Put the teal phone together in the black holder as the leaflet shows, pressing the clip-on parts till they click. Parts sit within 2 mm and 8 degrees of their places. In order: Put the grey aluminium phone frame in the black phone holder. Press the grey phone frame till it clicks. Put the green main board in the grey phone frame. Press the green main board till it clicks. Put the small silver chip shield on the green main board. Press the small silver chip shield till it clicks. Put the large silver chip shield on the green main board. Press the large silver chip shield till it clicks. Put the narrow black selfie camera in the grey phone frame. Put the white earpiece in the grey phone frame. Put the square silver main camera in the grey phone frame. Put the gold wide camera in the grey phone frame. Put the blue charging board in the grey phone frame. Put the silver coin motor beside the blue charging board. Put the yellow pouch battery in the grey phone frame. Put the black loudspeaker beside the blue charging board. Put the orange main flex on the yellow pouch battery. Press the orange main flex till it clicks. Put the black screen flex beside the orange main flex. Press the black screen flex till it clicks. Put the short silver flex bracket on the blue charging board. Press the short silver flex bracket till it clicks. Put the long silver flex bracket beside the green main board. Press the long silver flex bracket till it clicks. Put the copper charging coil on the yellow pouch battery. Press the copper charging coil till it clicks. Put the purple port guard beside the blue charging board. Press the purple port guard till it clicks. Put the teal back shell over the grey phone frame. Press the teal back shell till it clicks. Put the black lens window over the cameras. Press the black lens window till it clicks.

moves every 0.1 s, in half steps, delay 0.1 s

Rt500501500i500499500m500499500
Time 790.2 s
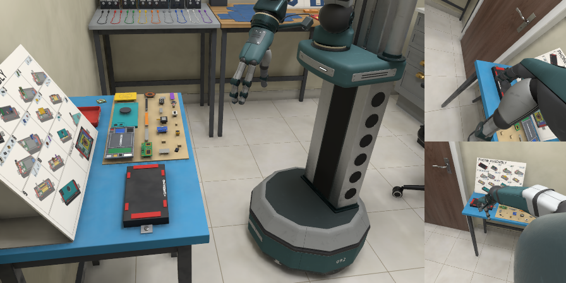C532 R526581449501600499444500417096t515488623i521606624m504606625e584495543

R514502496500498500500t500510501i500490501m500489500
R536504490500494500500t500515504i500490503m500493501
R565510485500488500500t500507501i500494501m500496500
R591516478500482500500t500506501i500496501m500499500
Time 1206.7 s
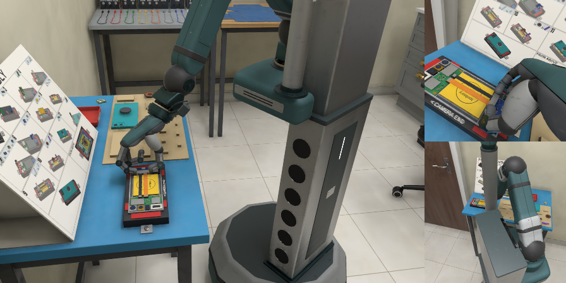C532 R463625424512592464403503475014t518525607i518564608m507543569e521505487

hold
hold
hold
Ri500499499
Rt500499500i500499500
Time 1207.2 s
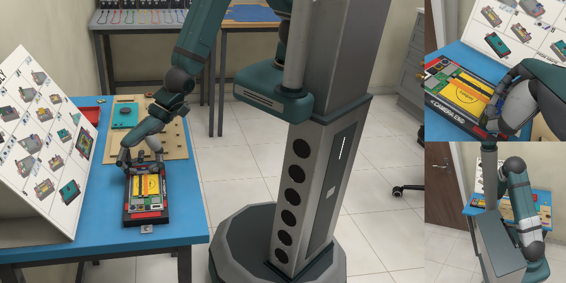C532 R463626424512592464403503475014t518525607i518564608m507543569e521506487

Rt500498500i500502500
Rt499495501i499505500
Rt499497500i499507500m500500501
Rt499499499m500500503
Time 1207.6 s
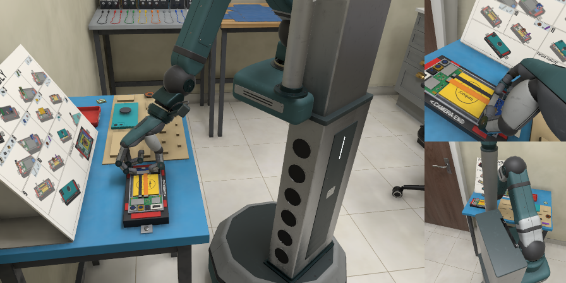C532 R462626424512592464403503475017t518523607i517566608m507543569e521506487

Rm500500504
Rm499500504
Rt500501500
hold
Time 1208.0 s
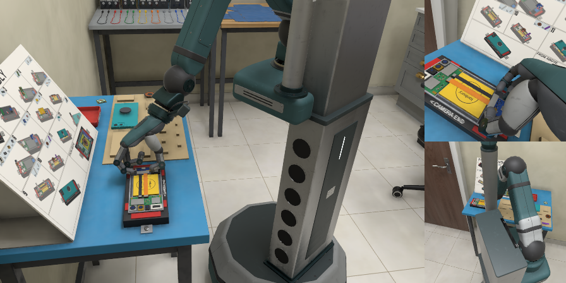C532 R462626424512592464403503475020t517522606i517571608m507543573e521506487

hold
R500498500504496501500
R501494498507490504500
R499488497512482508500
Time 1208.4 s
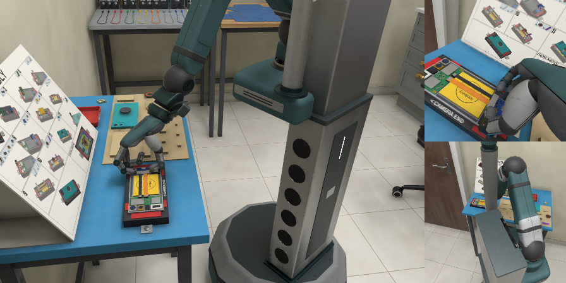C532 R462625424512593465404503473020t517522607i517571608m506543574e521505487

R499484497515476511500
R501482498521470513500
R504482501524464516500
R503482503524464516500
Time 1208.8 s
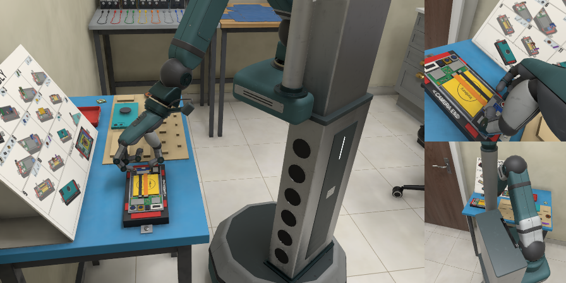C532 R462622424509598480410500456020t517522607i517571608m506543574e522504488

R503482503522464515500
R503486503521468513500
R503488503516474509500
R501492503509486505500
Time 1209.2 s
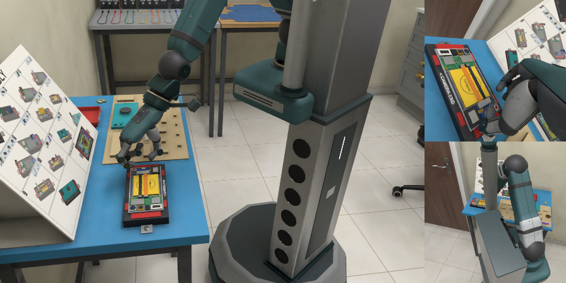C532 R462619426502600498424500435020t517522607i517571608m506543574e524502489

hold
hold
R501500498500500500500
hold
Rt513507503i500507503m500501506
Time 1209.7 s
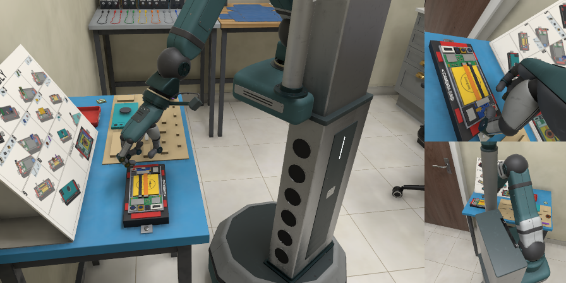C532 R462618426500600500427500432020t517522607i517571608m506543574e525502489

Rt536525501i500528510m499510531
Rt548544490i502553502m498552551
Rt536557475i508559487m498596529
Rt508558466i508537485m500594498
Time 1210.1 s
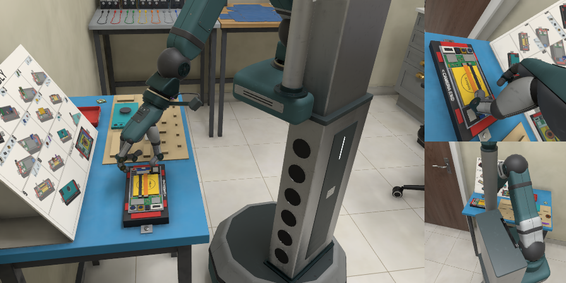C532 R463618426500600500427500432019t552544609i516601617m505555609e525502489

Rt491541472i507515490
Rt489519488i504507493m501518487
Rt493503501i499494506m500500499
Rt496486510i492465523m499463517
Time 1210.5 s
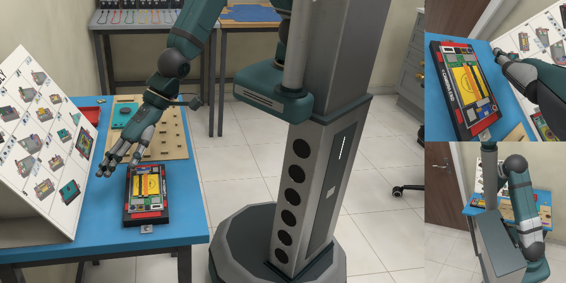C532 R463618426500600500427500432028t562601574i525640601m504648608e525502489

Rt488471513i490430528m500414505
Rt476459507i495425516m502407470
Rt467457495i500444501m502438453
Rt477471494m502479466
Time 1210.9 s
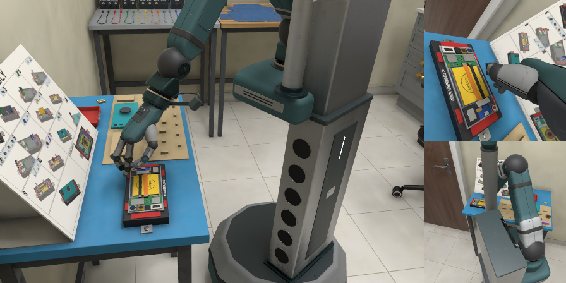C532 R463619426500600500427500432000t546575588i516577629m504564613e525502489

Rt487483497
Rt492494499i500498500m500499494
R501502503t496499498m500500495
R502508501t498499498i500499500
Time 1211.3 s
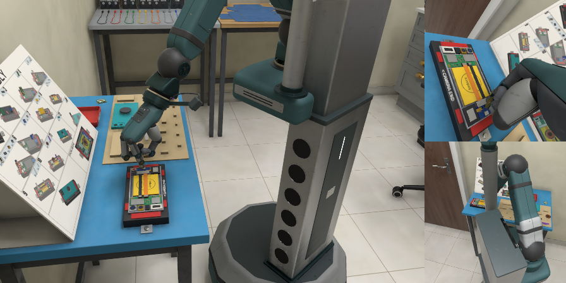C532 R463618426500600500427500432000t523544583i517549625m506543578e525502489

R502514501t499500498
R502518501
R501518503
R503516503
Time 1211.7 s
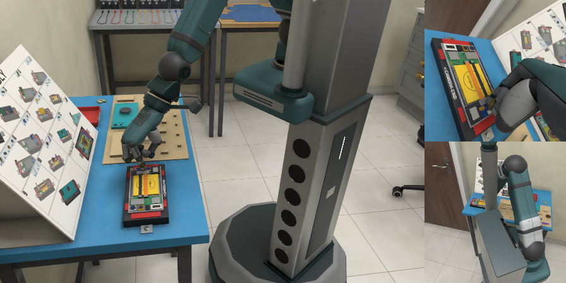C532 R463621426500600500427500432000t521544581i518547624m506543574e524503488

R505520506
R505524506i499502501
R505524506
R505526506i499503501
